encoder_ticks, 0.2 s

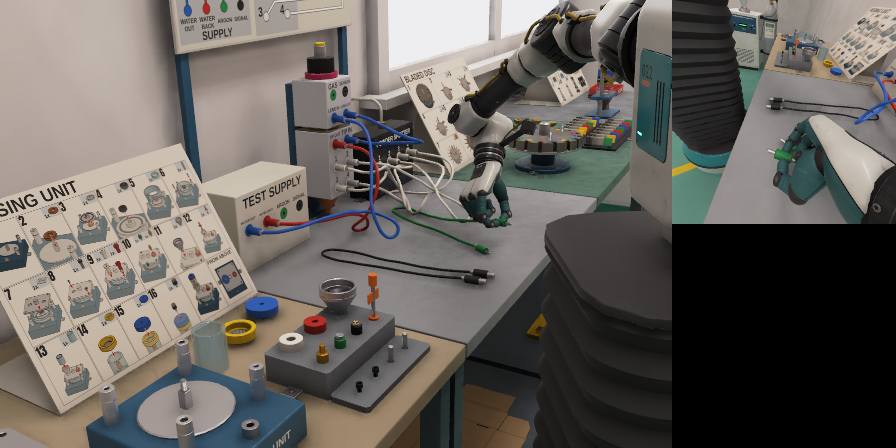R joints -49 90 54 161 -82 -100, 127 -590 43, -32 32 -89, 71 71 0, 2, tips 17 34 106, 18 58 108, 7 44 64, -10 41 57, -22 41 51. Torso joints 335. Base. Camera 377 759 548, 5 -94 -34, -100 -4 -4
1490,3068,2660,3884,1116,905,2,17,34,106,18,58,108,7,44,64,-10,41,57,-22,41,51,335,0,0,2048

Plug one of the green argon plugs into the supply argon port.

1533,3086,2788,3829,1153,988,1,19,46,99,21,45,100,7,45,63,-11,42,56,-21,41,52,335,0,0,2048
